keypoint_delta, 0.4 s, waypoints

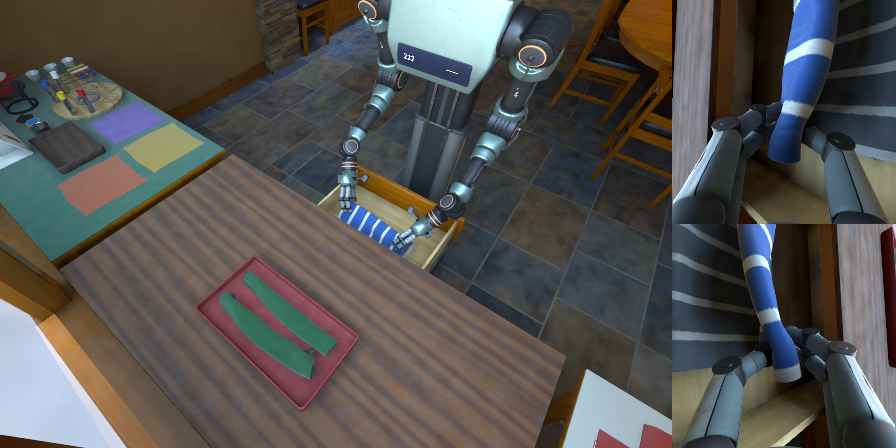R 48 973 841, -1 67 -74, -47 -66 -59, 0, tips 0 -6 143, 12 8 146, -12 8 145. L 220 996 689, -71 68 -20, 46 66 59, 0, tips 0 6 143, 12 -8 145, -12 -7 145. Base. Camera 1724, 0 78 62, 100 0 0

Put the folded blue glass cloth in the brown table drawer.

R505511505502504505498499500t500515492i500487494m500488494 L504511505499499498499498499t500485492i500513494m500512494 B500500500
